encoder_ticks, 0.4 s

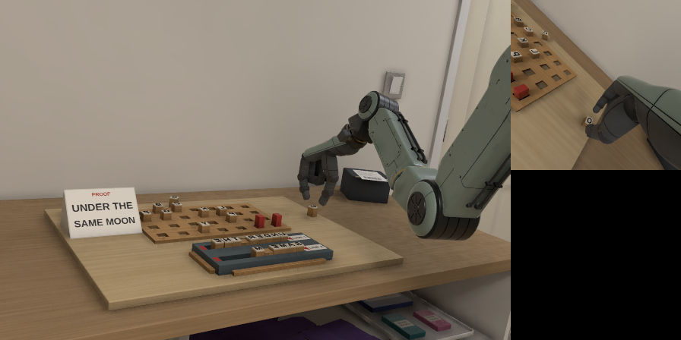R joints 27 26 92 19 -87 -28, 674 -205 67, 0 0 -100, 99 10 0, 16, tips 19 31 148, 20 81 150, 8 52 89, -13 48 80. Torso joints 661. Camera -211 729 398, 75 -62 -22, -61 -78 12
2351,2345,3100,2263,1063,1729,16,19,31,148,20,81,150,8,52,89,-13,48,80,661

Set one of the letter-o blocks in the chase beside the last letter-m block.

2348,2335,3081,2260,1096,1719,9,19,35,148,20,75,150,8,52,88,-13,48,80,661
